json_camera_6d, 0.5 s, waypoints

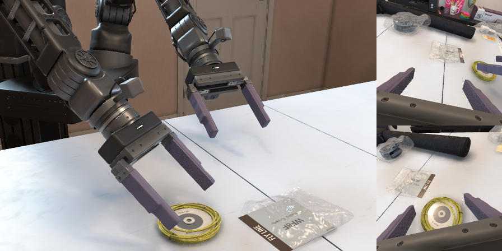R 1 111 632, 68 73 -7, -44 33 -83, 110. L 99 -2 819, 37 80 -48, -89 16 -42, 110. Camera 388, 1 -93 -37
{"right": {"position": [0.001, 0.111, 0.632], "rotation": [0.581, -0.601, -0.549, -0.443, 0.333, -0.832], "gripper": 0.110}, "left": {"position": [0.099, -0.002, 0.819], "rotation": [0.257, -0.582, -0.772, -0.892, 0.164, -0.421], "gripper": 0.110}}

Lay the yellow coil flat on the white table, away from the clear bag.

{"right": {"position": [0.001, 0.138, 0.646], "rotation": [0.582, -0.601, -0.548, -0.441, 0.332, -0.834], "gripper": 0.110}, "left": {"position": [0.099, -0.002, 0.819], "rotation": [0.257, -0.582, -0.772, -0.892, 0.164, -0.421], "gripper": 0.110}}
